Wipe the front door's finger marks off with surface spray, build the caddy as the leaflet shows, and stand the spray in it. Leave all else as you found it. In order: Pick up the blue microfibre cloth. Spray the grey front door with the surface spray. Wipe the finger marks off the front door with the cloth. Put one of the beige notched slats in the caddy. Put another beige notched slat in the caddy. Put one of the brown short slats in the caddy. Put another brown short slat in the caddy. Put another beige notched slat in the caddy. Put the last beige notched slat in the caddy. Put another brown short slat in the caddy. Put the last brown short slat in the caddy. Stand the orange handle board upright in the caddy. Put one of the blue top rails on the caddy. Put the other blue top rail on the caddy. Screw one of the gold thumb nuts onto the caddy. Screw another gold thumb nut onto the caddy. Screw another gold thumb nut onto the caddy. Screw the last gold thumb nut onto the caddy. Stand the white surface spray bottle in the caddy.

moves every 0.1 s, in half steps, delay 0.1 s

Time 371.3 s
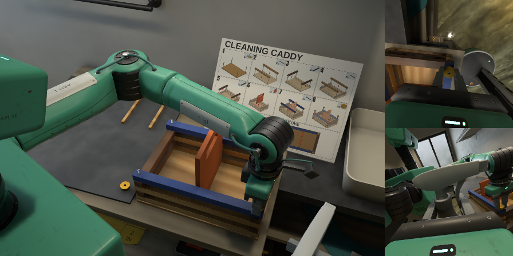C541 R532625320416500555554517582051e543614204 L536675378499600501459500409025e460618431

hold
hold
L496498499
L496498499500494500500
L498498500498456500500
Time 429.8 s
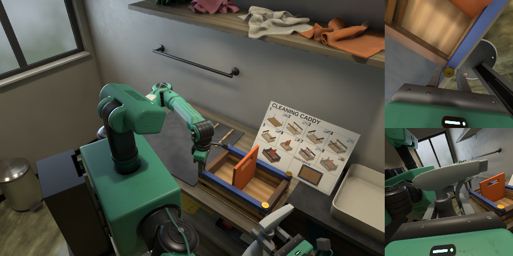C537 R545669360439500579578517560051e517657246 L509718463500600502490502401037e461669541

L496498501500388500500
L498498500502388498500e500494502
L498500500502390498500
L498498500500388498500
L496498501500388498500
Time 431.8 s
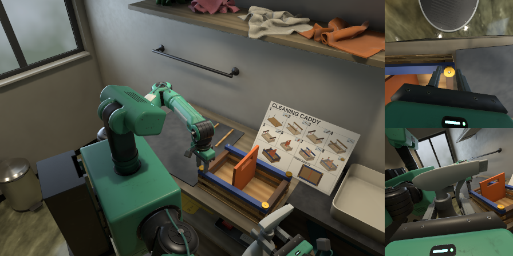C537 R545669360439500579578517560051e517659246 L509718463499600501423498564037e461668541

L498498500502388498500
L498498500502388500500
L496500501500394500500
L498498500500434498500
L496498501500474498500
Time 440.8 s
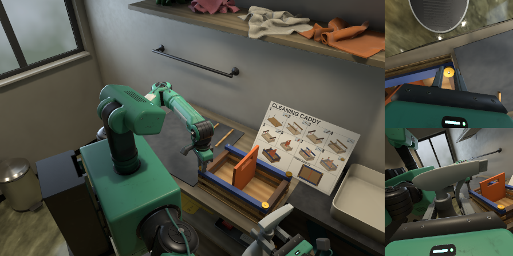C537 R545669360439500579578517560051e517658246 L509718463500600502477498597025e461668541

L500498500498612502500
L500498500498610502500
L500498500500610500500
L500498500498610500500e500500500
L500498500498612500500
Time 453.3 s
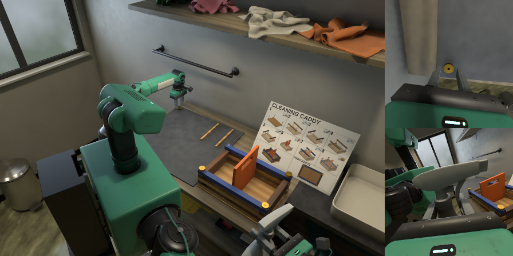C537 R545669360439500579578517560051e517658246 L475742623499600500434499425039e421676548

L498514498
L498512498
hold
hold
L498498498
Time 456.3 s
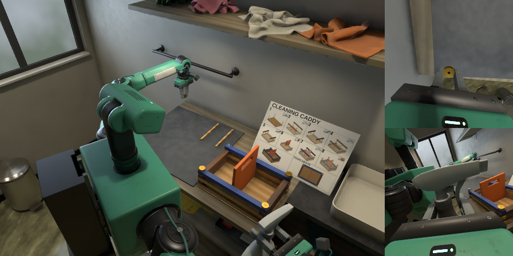C537 R545669360439500579578517560051e517658246 L488711599499600501429500429025e411665548

L552498399498506498500
L552498397498506498500
Re502498502 L552496399498508500500e516496502
L552496399500508500500e525494502
L552496399500508500500e533498503
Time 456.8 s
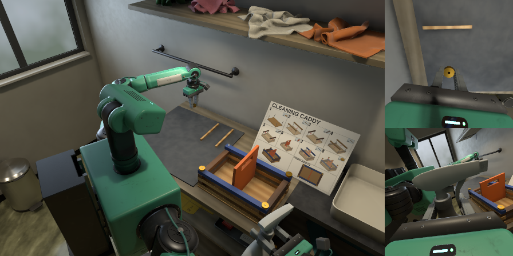C537 R545669360439500579578517560051e517658246 L502711573500600501425500434025e413665548

L550498400498508500500e537500503
L550498402498508500500e541500502
L550498402500506498500e547500501
L550498402500506498500e553502500
L548498402498508500500e556496498
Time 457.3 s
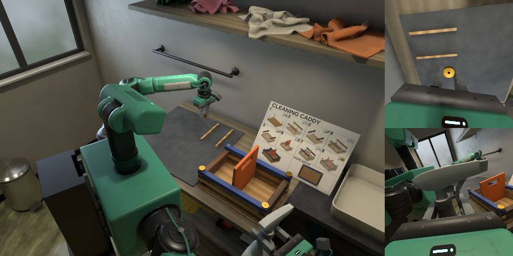C537 R545669360439500579578517560051e517658246 L516710547500600501421501439025e424665549

L548498402498508500500e564496497
L550498402500508500500
L550498402500508500500
L548500402500506500500
L547498406498506498500
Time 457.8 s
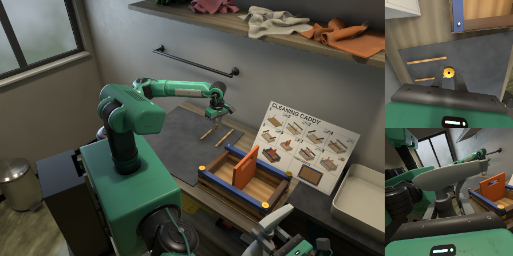C537 R545669360439500579578517560051e517657246 L530710521500600501417500445025e442665547

L546498410498508498500
L538496426500506500500
L526498446500502502500
L517510463
L511520476498502500500e525502490
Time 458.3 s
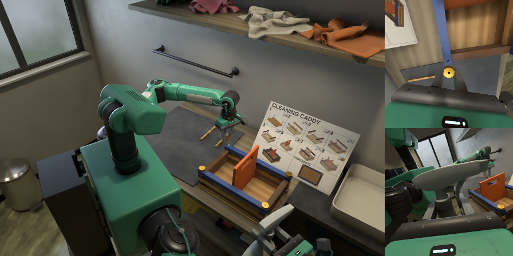C537 R545669359439500579578517560051e517657246 L540711503499600501415499448025e457665543

L504516487
L497506496
L496502501
hold
hold
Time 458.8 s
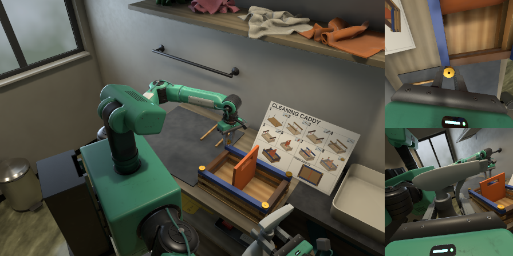C537 R545669360439500579578517560051e517657246 L541714501499600500414499449025e458665542

hold
hold
hold
L496498503
hold
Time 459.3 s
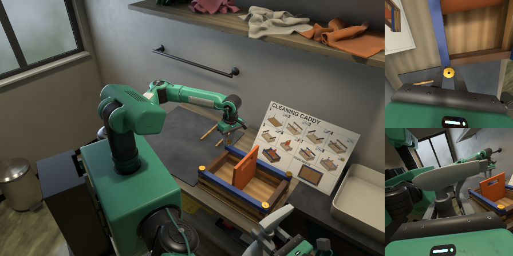C537 R545669360439500579578517560051e517657246 L541714501499600500414499449025e458665542

hold
L496498501
hold
L498500502
L503500508
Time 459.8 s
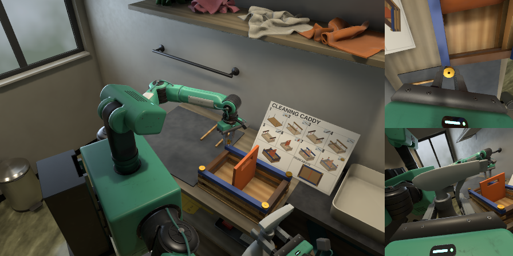C537 R545669360439500579578517560051e517657246 L541714502499600500414499449025e458665542

L508502511
L505504507
L501506504
L498504500
L496504501
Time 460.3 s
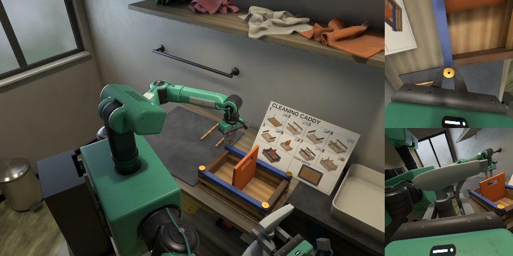C537 R545669360439500579578517560051e517657246 L542715503499600500414499449025e459666542

L496504501
L496504503
L498504500
L498504500
hold
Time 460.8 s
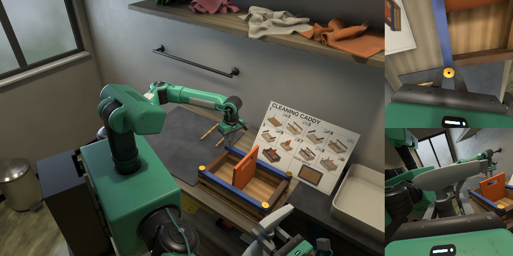C537 R545669360439500579578517560051e517657246 L542717503499600500414499449025e459667542

hold
hold
L496500501
L496506501502498498500
L496508501502520498500
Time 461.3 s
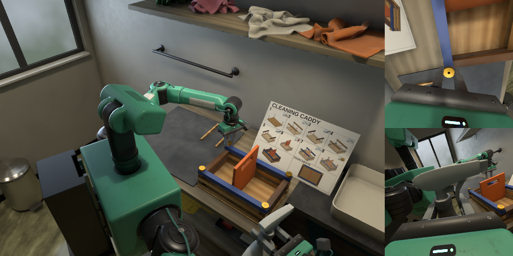C537 R545669360439500579578517560051e517657246 L542718503499600501414500448025e458667542

L498506500500560500500
L498504500500588500500
L498502502500596498500
L496502501500596500500
L496502501500596498500
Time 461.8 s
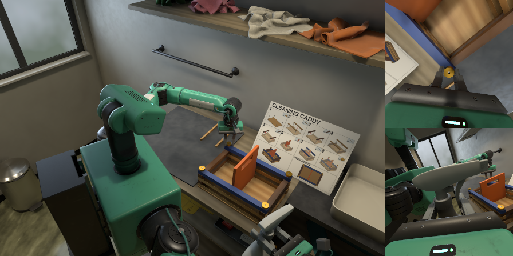C537 R545669359439500579578517560051e517657246 L542719503499600501402499518025e459668542

L496502501498598498500
L496502503500598500500
L496500503500596500500
L496500503498596500500
L494502503498596500500
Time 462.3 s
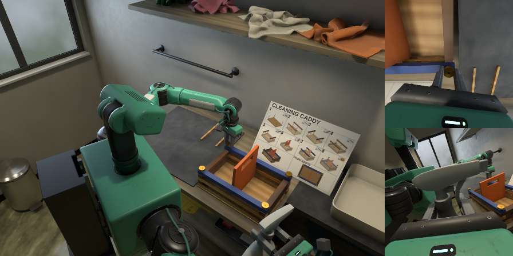C537 R545669359439500579578517560051e517657246 L542719503499600500452499588025e459669542

L494500503500598498500
L494500503500598498500
L494500503498596500500
L495500505500598500500
L495500505500598500500
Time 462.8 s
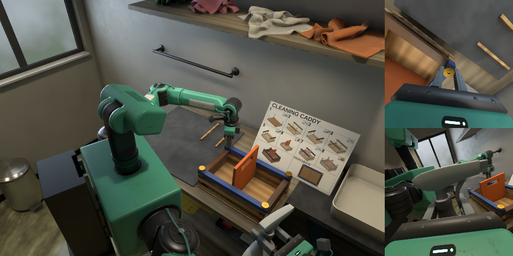C537 R545669359439500579578517560051e517657246 L542719503500600500539500592025e458669542

L495500505500598500500
L495502505500596500500
L497502505500598500500
L497502507500596500500
L497502507500596500500
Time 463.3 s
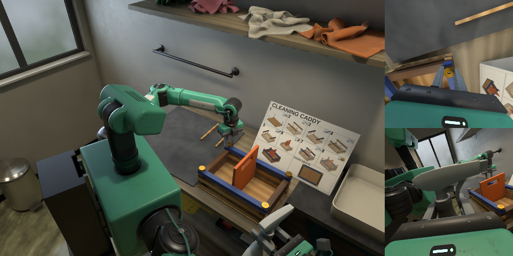C537 R545669359439500579578517560051e517657246 L542719503499600500596501528025e459670542

L497502507500596500500
L497502507500598500500
L497502507500596500500
L499500506500596500500
L499500506500596500500
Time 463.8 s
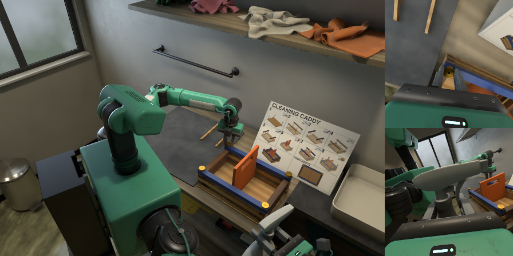C537 R545669359439500579578517560051e517657246 L542719503499600501582502443025e459670542

L499502506500598500500
L499502506500598498500
L499500504500596498500
L499500504500598500500
L499500504500596500500
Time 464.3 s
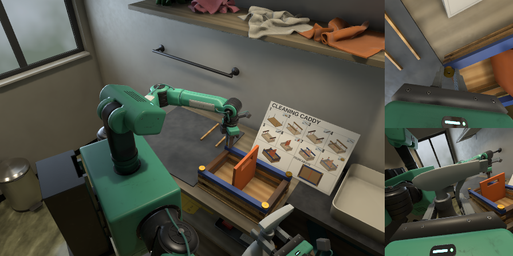C537 R545669360439500579578517560051e517657246 L542719503499600501506501400025e459670542

L499500504500566500500
L499500504500530500500
hold
hold
L498498500500500500500
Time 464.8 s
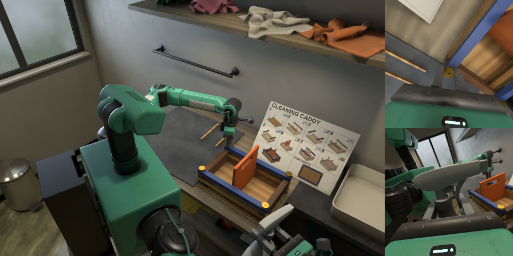C537 R545669359439500579578517560051e517657246 L542719503499600501475501403025e459670542

hold
hold
hold
hold
L498498500500500500512
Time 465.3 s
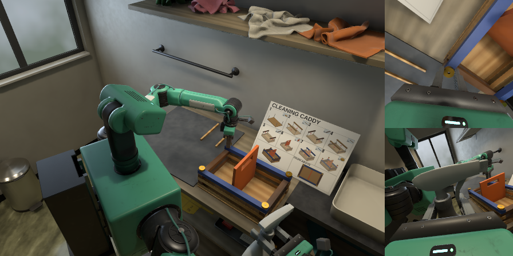C537 R545669360439500579578517560051e517657246 L542719503499600501475501403025e459670542

hold
hold
hold
L496498503500474500500
L496498503500430500500
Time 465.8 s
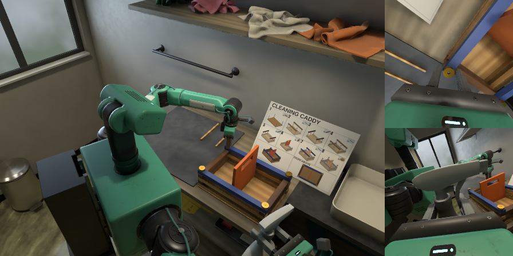C537 R545669360439500579578517560051e517657246 L542719503499600501477501403037e459670542

L496498503500400500500
L496496503500390500500
L496496503500386500500
L498496500500388500500
L498498500500388500500
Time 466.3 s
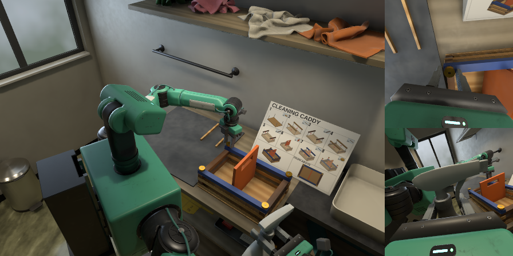C537 R545669360439500579578517560051e517657246 L542718503498600501571502430037e459671542

L498498500500388500500e500500500
L496498501500388500500
L496498501500388500500
L498498500500388500500
L498498500500388500500
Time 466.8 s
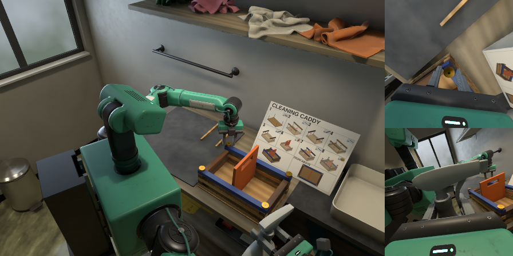C537 R545669360439500579578517560051e517657246 L542718503498600500597502525037e459672542

L498500500500388500500
L496500501502388500500e500500500
L496498501502388500500
L498498500500388500500
L498500500500388500500
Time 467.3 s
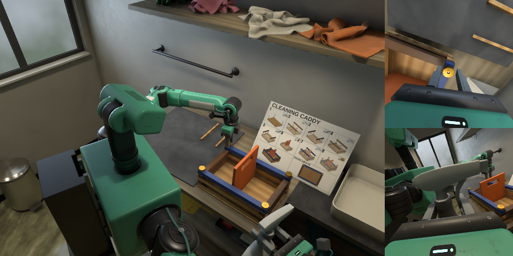C537 R545669360439500579578517560051e517657246 L542718503499600500528500596037e459673542

L498498500500388500500
L498498500500388500500e502498500
L496498501500388500500
L496498503500390500500
L498498502500388500500
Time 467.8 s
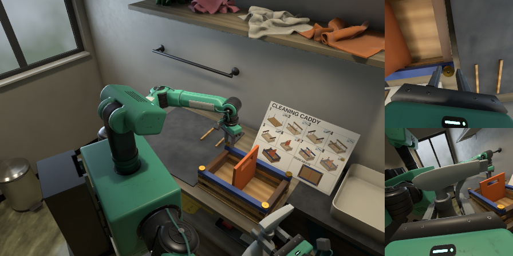C537 R545669360439500579578517560051e517658246 L542718503500600500433500574037e458673542

L498498500500388500500
L498498500500388502500
L496498501500388502500
L496500501500386500500e500498500
L496500501500388500500
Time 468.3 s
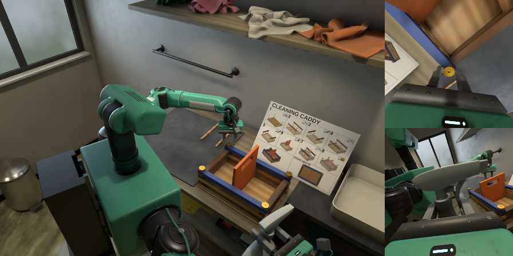C537 R545669360439500579578517560051e517657246 L542718503500600501402500479037e459674542

L496498501500390500500
L498498500500412500500
L498498500500456500500
hold
hold
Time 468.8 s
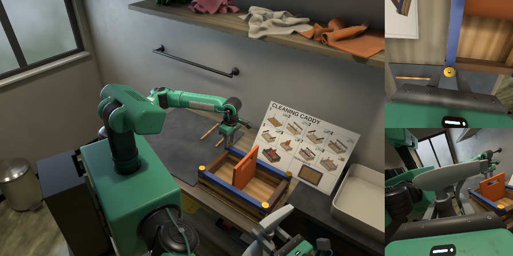C537 R545669360439500579578517560051e517657246 L542718503499600501431500428037e459674542

L496500501500502500463
hold
hold
L498498502
hold
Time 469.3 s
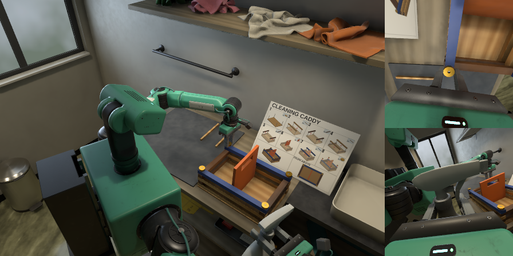C537 R545669360439500579578517560051e517657246 L542718503499600501430500428027e459674542

hold
L498498502500544500500
L498498502500590500500
L498498502500612498500
L498498502500612498500
L498498500500612500500
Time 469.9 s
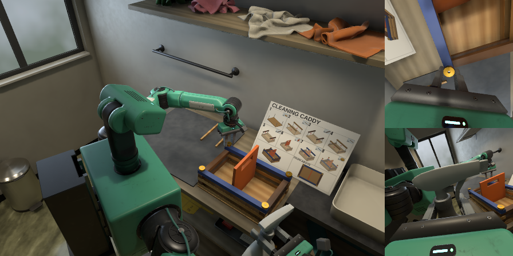C537 R545669360439500579578517560051e517657246 L542718503500600500401500483027e459674542

L496498501500612498500e502492500
L496498501500610498500
L496498501500612500500
L496498501500612498500
L496498501500612498500
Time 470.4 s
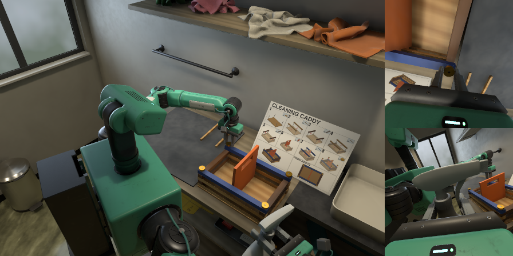C537 R545669360439500579578517560051e517657246 L543718503499600500434499575027e459673542

L494498503500612500500
L494498503500612500500
L494498503500612500500e502492500
L494498503498610500500
L494498503498610500500
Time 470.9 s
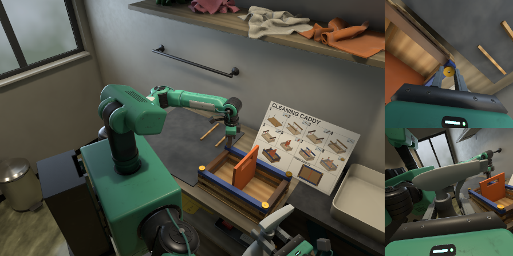C537 R545669359439500579578517560051e517657246 L543718503499600500530500595027e459672542

L495498505500614500500
L495498505500612500500
L495498505500612500500
L495498505500612500500
L495498507500612500500e502490500
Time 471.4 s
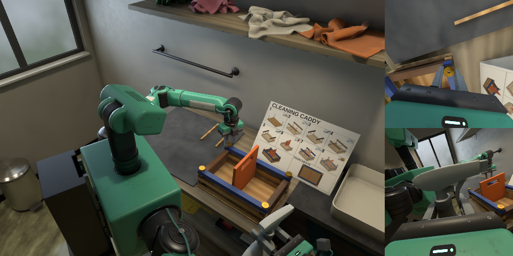C537 R545669359439500579578517560051e517657246 L542718503499600500597501523027e459672542

L497498507500612498500
L497498507500610498500
L497498507500612500500
L497498505502612500500
L497498505502612498500
